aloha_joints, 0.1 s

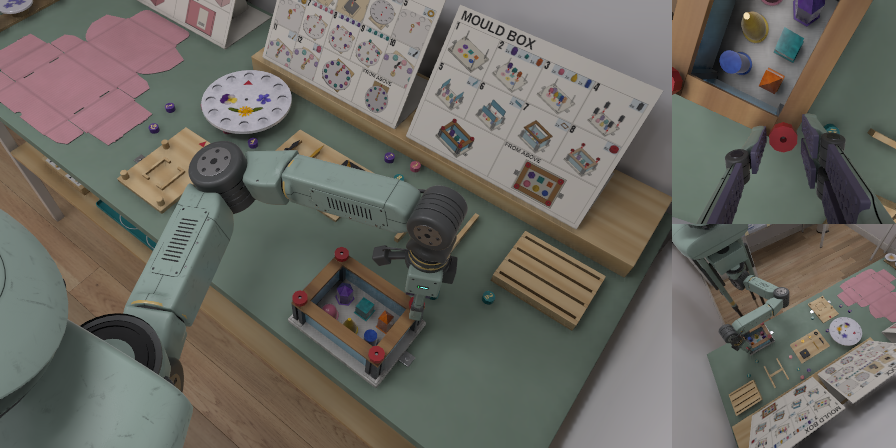R joints -19 95 77 108 81 101 163, 612 -265 102, 0 0 -100, 96 29 0, 35. Torso joints 618. Base. Camera 133 -368 987, 51 28 -81, 48 -88 0
[-0.340, 1.651, 1.340, 1.880, 1.420, 1.763, 2.853, 0.29, 0.618, 0.000, 0.000, 0.000]

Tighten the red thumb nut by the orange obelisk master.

[-0.344, 1.669, 1.353, 1.881, 1.408, 1.745, 2.564, 0.29, 0.618, 0.000, 0.000, 0.000]
